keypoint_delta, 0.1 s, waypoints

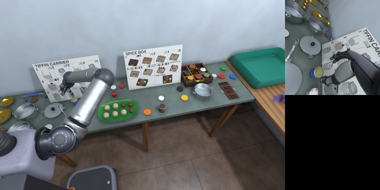R -504 765 635, 0 100 0, -88 0 47, 54, tips 13 6 105, 20 73 105, 5 73 105, -8 33 55. Base. Camera 916, -2 78 62, 100 2 0

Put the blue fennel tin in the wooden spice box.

R497529511505500498497500503t500499500i500499500m500500500r500500500 B500500500
